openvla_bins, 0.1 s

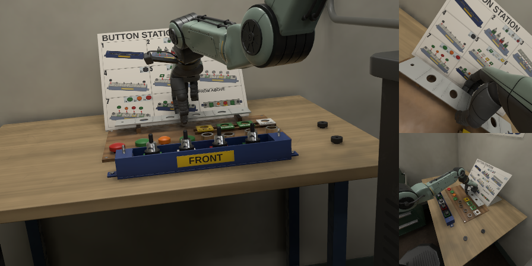R -46 -52 1190, 7 95 29, -11 -29 95, 52, tips 20 21 148, 31 92 150, 8 92 150, -13 50 68. Base. Camera 331, -7 -95 -29

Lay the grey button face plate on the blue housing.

130 125 114 128 128 128 83 128 128 128 128 128 128 128 128 128 128 128 128 128 128 128
